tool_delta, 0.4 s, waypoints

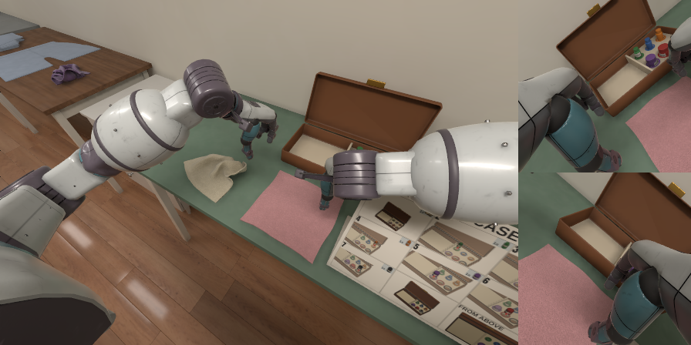R 196 523 371, 0 100 1, 35 -1 94, 40, tips 22 16 154, 22 99 155, 9 54 93. L 3 432 478, 3 100 4, -68 5 -73, 43, tips 22 -15 153, 22 -101 154, 8 -54 93. Base. Head 22 49. Camera 651, 0 76 65, 100 0 0

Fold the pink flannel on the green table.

R484366539495500490503t500499500i500502500m500500500 L523610618501501520499t500500500i500500500m500501500 B500500500
